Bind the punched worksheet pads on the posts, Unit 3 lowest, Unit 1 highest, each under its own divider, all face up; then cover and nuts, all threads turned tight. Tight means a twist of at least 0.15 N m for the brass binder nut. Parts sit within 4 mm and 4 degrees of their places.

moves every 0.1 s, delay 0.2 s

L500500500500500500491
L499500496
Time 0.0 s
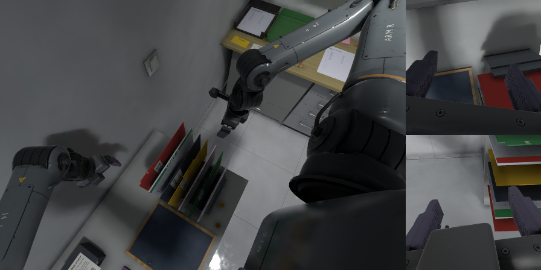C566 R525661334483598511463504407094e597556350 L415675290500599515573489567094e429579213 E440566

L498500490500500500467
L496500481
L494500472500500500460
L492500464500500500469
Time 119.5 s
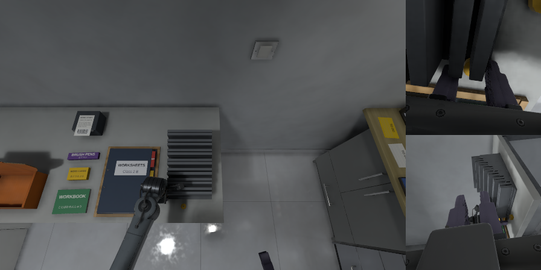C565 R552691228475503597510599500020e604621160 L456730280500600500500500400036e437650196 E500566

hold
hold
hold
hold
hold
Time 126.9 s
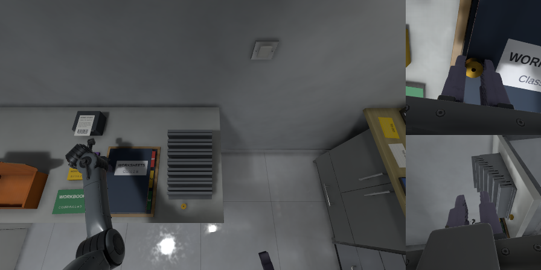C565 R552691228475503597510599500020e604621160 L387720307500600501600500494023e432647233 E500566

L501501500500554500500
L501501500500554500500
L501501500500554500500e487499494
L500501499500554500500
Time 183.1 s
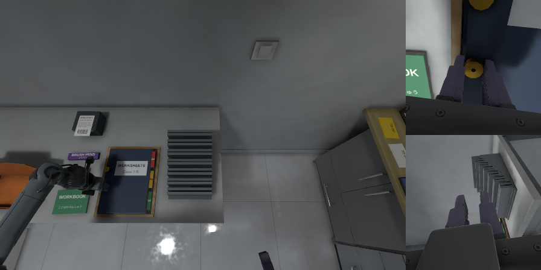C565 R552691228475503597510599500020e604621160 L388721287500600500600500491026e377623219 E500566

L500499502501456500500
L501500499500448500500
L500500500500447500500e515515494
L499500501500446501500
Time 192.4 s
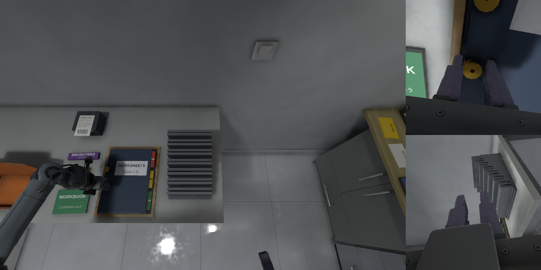C565 R552691228475503597510599500020e604622160 L388722288500600500600500498030e377624219 E500566

L500500500500446500500
L500500501500446500500e518517495
L500501500499446500500
L500501500499446500500
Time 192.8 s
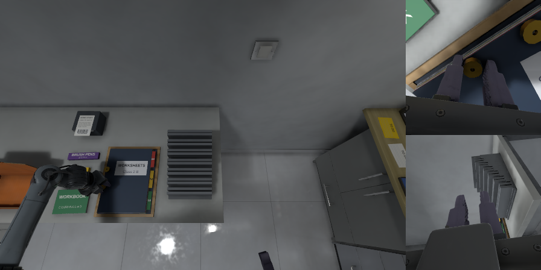C565 R552691228475503597510599500020e604622160 L388722288500600500571499570030e384630216 E500566

L500499500500446501500e523515496
L500499500500446501500
L501501500500447500500
L500500501500447500500e528515499
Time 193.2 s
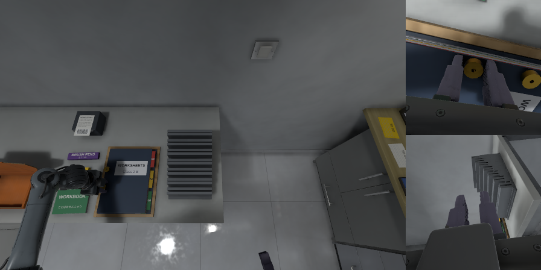C565 R552691228475503597510599500020e604621160 L388721288500600500485500599030e393637214 E500566

L500500500500446500500
L501500500500446500500
L500500500500446501500
L500500500500446501500
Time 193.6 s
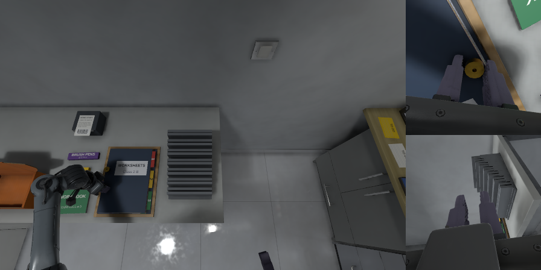C565 R552691228475503597510599500020e604621160 L388721288500600500417500556030e405644213 E500566

L500500500500447500500
L500500500500447500500
L500500501500447500500
L500500500500447500500
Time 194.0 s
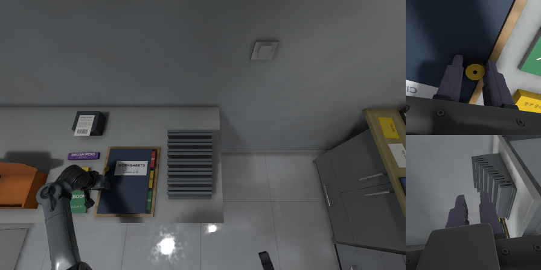C565 R552691228475503597510599500020e604621160 L388721288500600500403500476030e419648213 E500566

L500500500500447501500
L500500500500447501500
L500500500500447500500
L499500500500446500500
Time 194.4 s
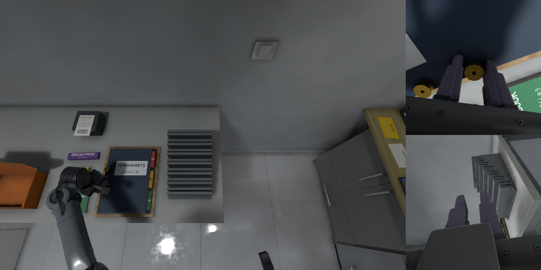C565 R552691228475503597510599500020e604621160 L388721288501600500443500417030e429650212 E500566

L499500501500446501500
L500500501500447501500
L500500500500447500500
L500500500500446500500
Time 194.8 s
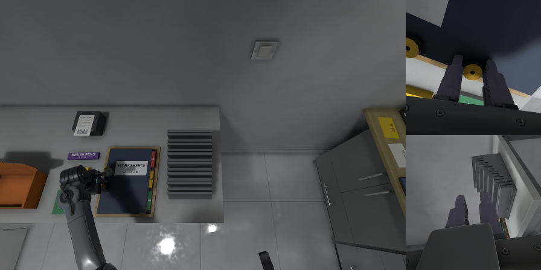C565 R552691228475503597510599500020e604621160 L388721288500600500533500406030e434650212 E500566

L500500500500446501500
L500500500500447501500
L500500500500447500500e502499506
L500500501500447500500
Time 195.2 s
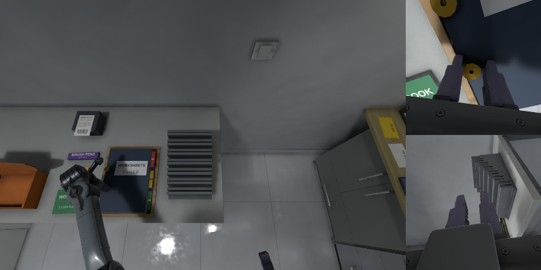C565 R552691228475503597510599500020e604621160 L388721288500600500592500461030e437650213 E500566

L499500500499446500500
L500500500499450500500
L500499500500470500500
L500500499500490500500
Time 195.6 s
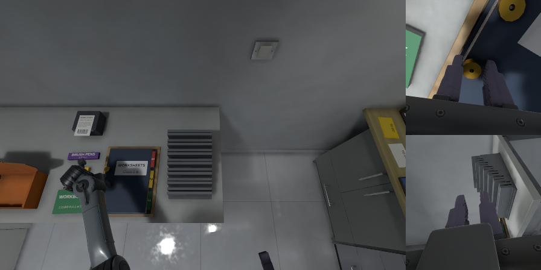C565 R552691228475503597510599500020e604622160 L388722288500600500595500531030e439650218 E500566

hold
L500500500500501500470
hold
L500500500
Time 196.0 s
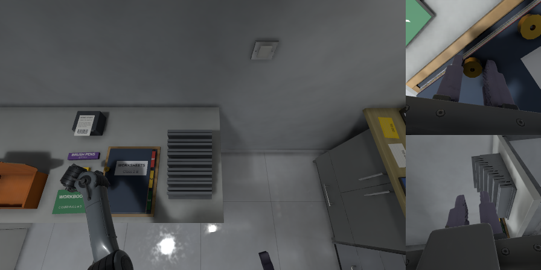C565 R552691228475503597510599500020e604622160 L388721288500600500576500565030e440650220 E500566

hold
hold
L501500501500500500500
L501500501500504500500
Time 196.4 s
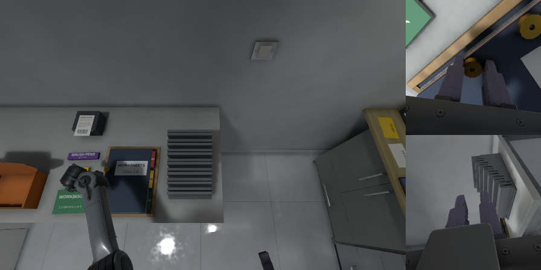C565 R552691228475503597510599500020e604622160 L388721288500600500577500564028e440650220 E500566

L501500501500523500500
L501500501500543500500
L501500501500552500500
L502500501500554500500
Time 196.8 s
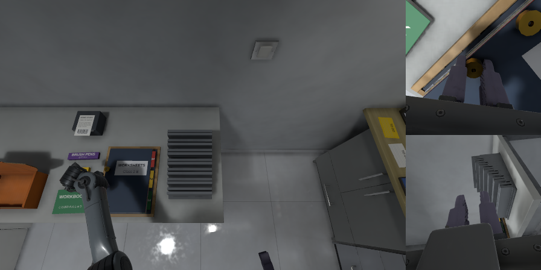C565 R552691228475503597510599500020e604621160 L388721287500600500581500559022e439650219 E500566

L502500501500554500500
L502500502500554500500
L503500502500554500500
L503500501500554500500
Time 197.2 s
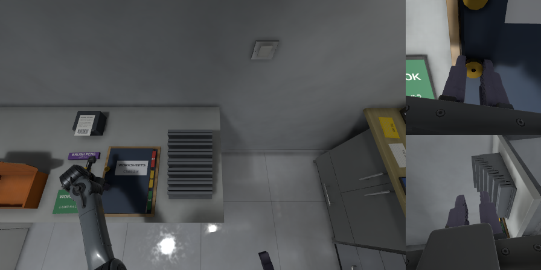C565 R552691228475503597510599500020e604621160 L388721287500600500596500473022e437650214 E500566

L503500501500554500500
L503500501500554500500e490500497
L504500501500554500500
L504500501500554499500
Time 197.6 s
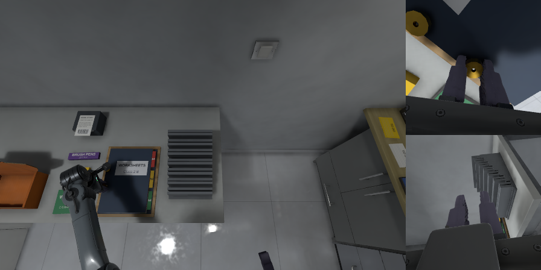C565 R552691228475503597510599500020e604621160 L387721288500600500554500416022e435650212 E500566

L504500500500554499500
L504500500500554500500
L504500500500554500500e482497503
L504501499499554500500e478496504
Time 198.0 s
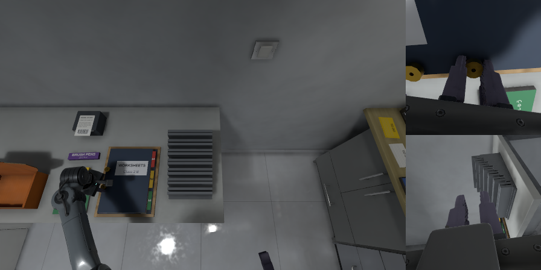C565 R552691228475503597510599500020e605621160 L387721288500600500464500407022e430650212 E500566

L503501499499554500500e478496504
L503501499499553500500
L503501499499554500500
L503501499499554500500
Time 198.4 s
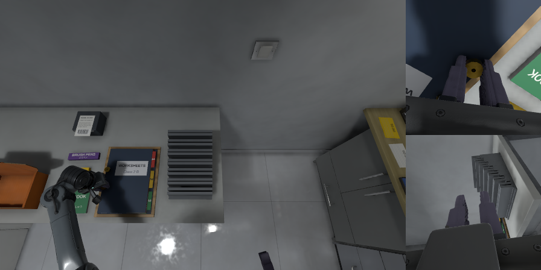C565 R552691228475503597510599500020e605622160 L387721288500600501407500464022e421649212 E500566

L502501499499553500500
L502501499500553500500
L502501499500554500500
L502501499500554500500
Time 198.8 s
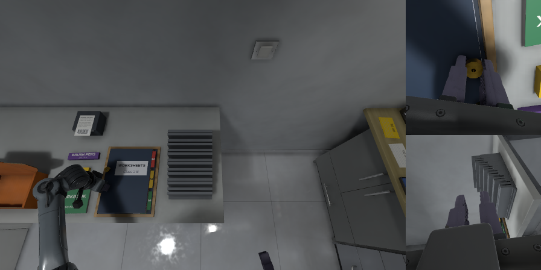C565 R552691228475503597510599500020e605621160 L388721288500600500410500544022e408645213 E500566

L501501499500553500500
L501501499500553500500
L501501500500554500500e480486504
L501501500500554500500
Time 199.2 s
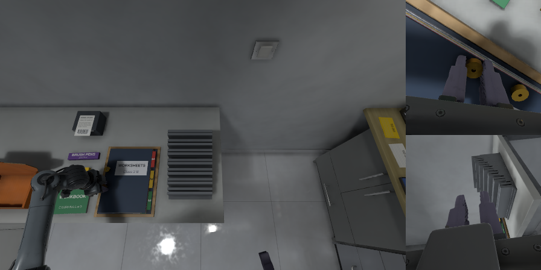C565 R552691228475503597510599500020e604621160 L388721288500600500472500596022e394638214 E500566

L501501500500553500500
L501501500500554500500
L501501501500554500500e486487506
L501501501500554500500
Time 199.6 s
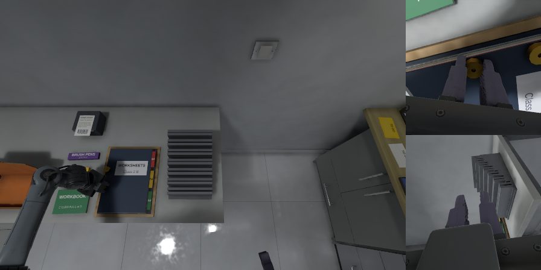C565 R552691228475503597510599500020e604621160 L388722288500600500543500590022e385631216 E500566

L501501501500554500500
L502501501500551500500
L502501501500532500500
hold
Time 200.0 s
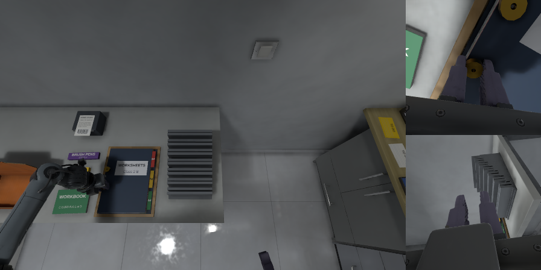C565 R552691228475503597510599500020e604621160 L388721287500600500598500520022e378624219 E500566

hold
hold
L502501501501501500510
L502501501501501500508
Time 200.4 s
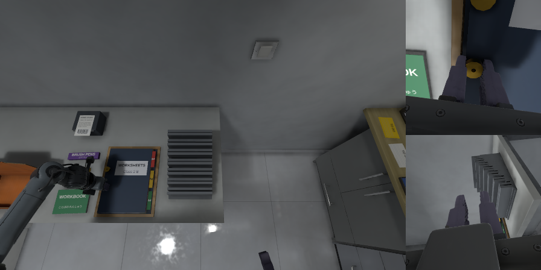C565 R552691228475503597510599500020e604621160 L388721287500600499600500492022e376622221 E500566

hold
hold
hold
hold
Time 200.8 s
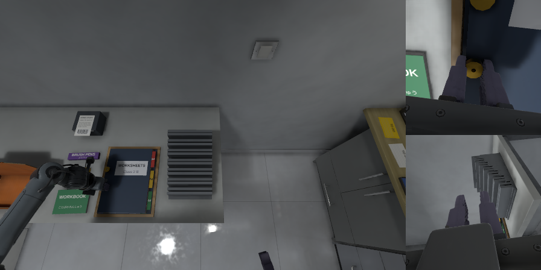C565 R552691228475503597510599500020e604621160 L388722287500600500600500492023e376622220 E500566

L500499502500488500500e505505498
L500499502500467500500
L501500500500454500500
L500500500500450500500e513514492
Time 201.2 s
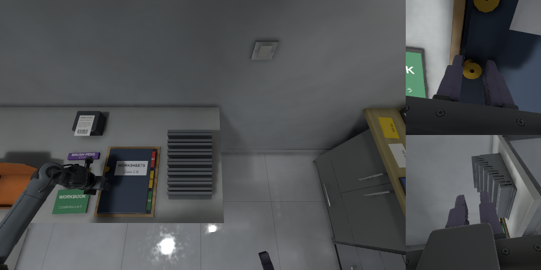C565 R552691228475503597510599500020e604621160 L388722288500600500600500499030e377623220 E500566

L499500500500449500500
L500501500500449500500
L500500500500449500500
L500500500500449500500e519515495
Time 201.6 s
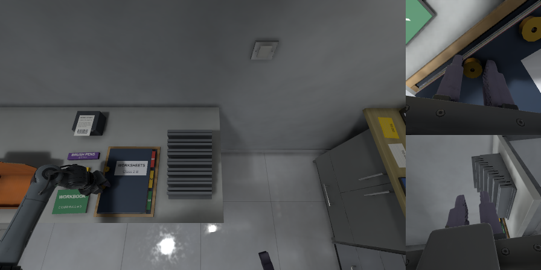C565 R552691228475503597510599500020e604622160 L388722288500600500568500574030e382629217 E500566

L500500500500449500500
L501500500500449500500
L500500500499449500500
L500500500499449500500e525515498
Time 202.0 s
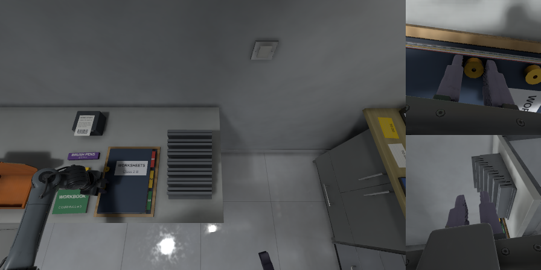C565 R552691228475503597510599500020e604622160 L388722288501600501495499600030e390635214 E500566

L500500500500461501500
L500501499500482501500
hold
hold
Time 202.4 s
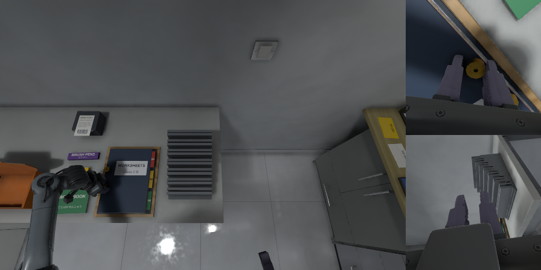C565 R552691228475503597510599500020e604622160 L388722287500600500436500577030e399641213 E500566

L501500501500501500470
hold
hold
hold
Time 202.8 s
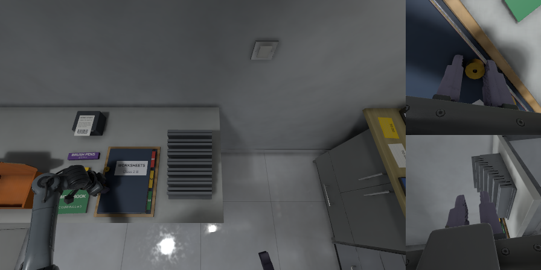C565 R552691228475503597510599500020e604622160 L388722288500600500436500577030e400641213 E500566

hold
hold
hold
hold
hold
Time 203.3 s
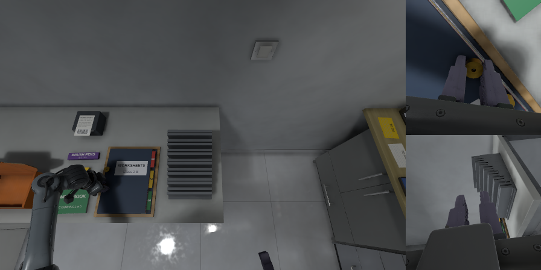C565 R552691228475503597510599500020e604622160 L388722288500600500436499576023e400641213 E500566

hold
L501500499500512499500
L501500499500534500500
L501500499499538500500
L501500499499520500500
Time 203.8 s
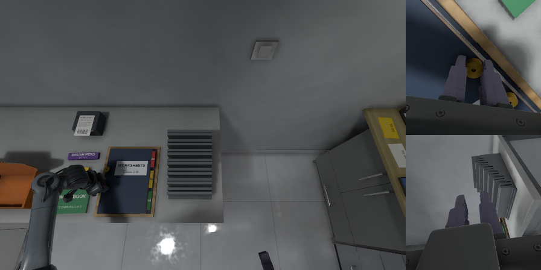C565 R552691228475503597510599500020e604622160 L388722288500600501447500585022e399641213 E500566

L500500499500506500500
hold
hold
L501500499500502500514
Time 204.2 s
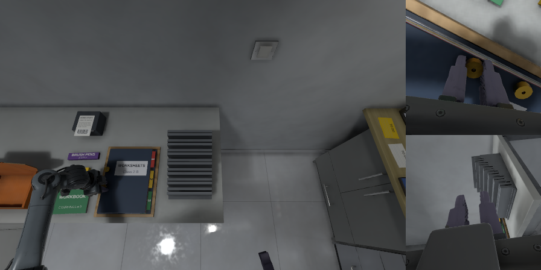C565 R552691228475503597510599500020e604622160 L388722288500600500470500595022e394638214 E500566

hold
hold
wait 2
L500500500
L499500501500500500500
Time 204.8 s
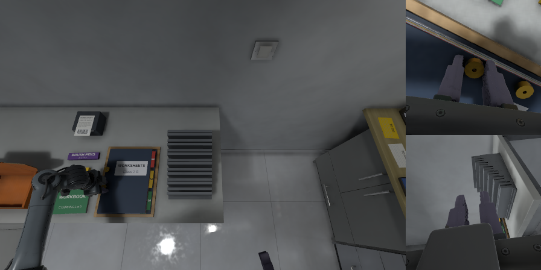C565 R552691228475503597510599500020e604622160 L388722288500600500471500596029e394638214 E500566

hold
L500497500
L500490500
L499481500
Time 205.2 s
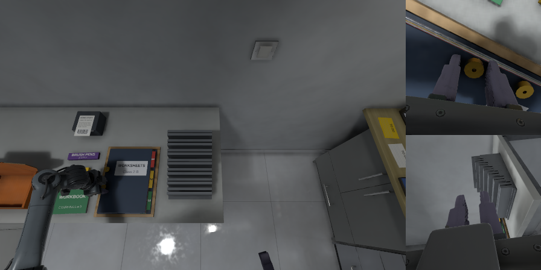C565 R552691228475503597510599500020e604622160 L388722288500600500471500596036e394638214 E500566

L498471501502500501500e491495499
L495464502505500502500e477485491
L491462501509500504500e468478481
L489464502511500505500e469476474
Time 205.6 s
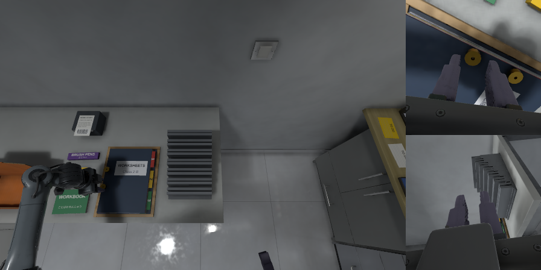C565 R552691228475503597510599500020e604622160 L388711288499600503471497596036e392636214 E500566

L491471502511500505500e475477475
L493479503510500504500e483481479
L495486502507500503500
L497492502
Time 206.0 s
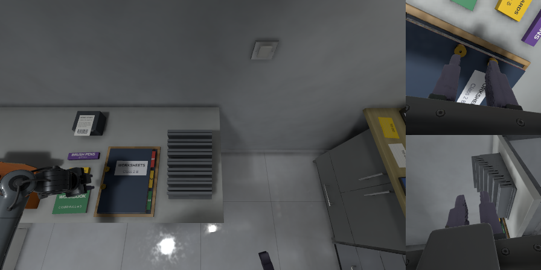C565 R552691228475503597510599500020e604621160 L383697289491598519472480594036e379626204 E500566

L499497501501500500500
L500499501501500500500
hold
hold
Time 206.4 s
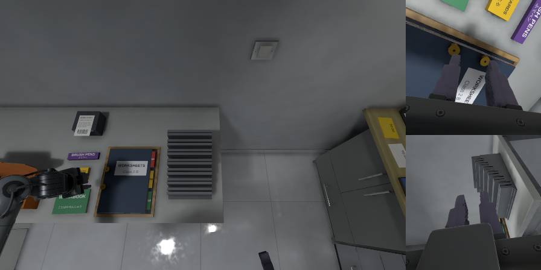C565 R552691228475503597510599500020e604622160 L382694290489597523473475593036e377624200 E500566

hold
hold
hold
hold
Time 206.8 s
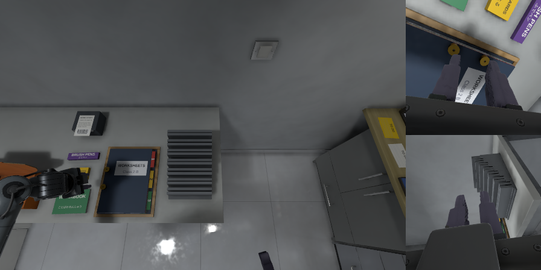C565 R552691228475503597510599500020e604622160 L382694290489597524473474593036e377624200 E500566

hold
hold
hold
hold
